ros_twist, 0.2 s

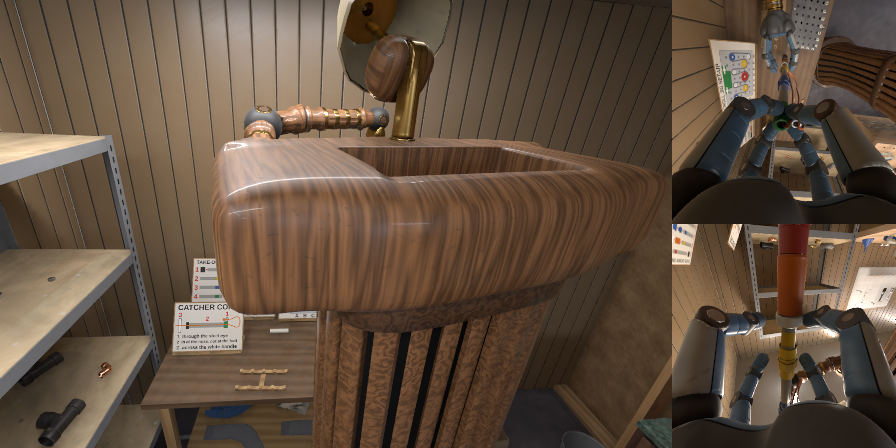R 591 -234 378, -3 100 0, -71 -2 71, 78, tips 0 -49 179, 49 0 179, 0 49 179, -49 0 179. L 588 -229 762, 0 1 -100, -78 -62 0, 22, tips 0 17 178, 19 5 178, -2 -25 179, -21 -2 177. Base. Camera -453 298 1127, 86 -33 -39, -33 -94 5

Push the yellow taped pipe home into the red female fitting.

right_twist: {linear: {x: 0.000, y: 0.000, z: 0.000}, angular: {x: 0.00, y: 0.00, z: 0.00}}
right_gripper: {position: 0.078}
right_thumb: {thumb_x: 0.000, thumb_y: 0.000, thumb_z: 0.000}
right_index: {index_x: 0.000, index_y: 0.000, index_z: 0.000}
right_middle: {middle_x: 0.000, middle_y: 0.000, middle_z: 0.000}
right_ring: {ring_x: 0.000, ring_y: 0.000, ring_z: 0.000}
left_twist: {linear: {x: -0.002, y: 0.000, z: 0.000}, angular: {x: 0.00, y: 0.00, z: 0.00}}
left_gripper: {position: 0.007}
left_thumb: {thumb_x: 0.000, thumb_y: 0.000, thumb_z: 0.000}
left_index: {index_x: 0.000, index_y: 0.000, index_z: 0.000}
left_middle: {middle_x: 0.000, middle_y: 0.000, middle_z: 0.000}
left_ring: {ring_x: 0.000, ring_y: 0.000, ring_z: 0.000}
cmd_vel: {linear: {x: 0.000, y: 0.000}, angular: {z: 0.00}}
